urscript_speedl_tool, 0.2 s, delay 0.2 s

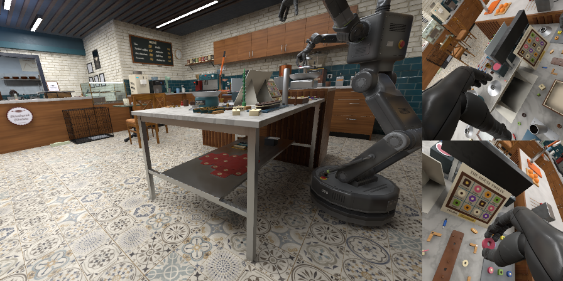R 809 -180 1739, 0 100 -1, -61 0 79, 17, tips 15 27 126, 24 58 126, 6 60 125, -10 43 56, -22 42 51. L 549 -453 1391, -1 100 1, 34 1 -94, 96, tips 15 12 123, 21 -106 124, 4 -106 125, -13 -107 122, -28 -104 102. Base. Camera 934, -1 27 96, 100 4 0

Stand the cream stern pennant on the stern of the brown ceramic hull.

speedl(in_tool([-0.002, 0.000, 0.000, 0.00, 0.00, 0.00]), a=5) # right
rq_move(249) # right
set_thumb([0.000, 0.000, 0.000]) # right
set_index([0.000, 0.000, 0.000]) # right
set_middle([0.000, 0.000, 0.000]) # right
set_ring([0.000, 0.000, 0.000]) # right
set_little([0.000, 0.000, 0.000]) # right
speedl(in_tool([0.002, 0.000, 0.000, 0.00, 0.00, 0.00]), a=5) # left
rq_move(0) # left
set_thumb([0.000, 0.000, 0.000]) # left
set_index([0.000, 0.000, 0.000]) # left
set_middle([0.000, 0.000, 0.000]) # left
set_ring([0.000, 0.000, 0.000]) # left
set_little([0.000, 0.000, 0.000]) # left
set_base([-0.015, 0.019, -0.39])
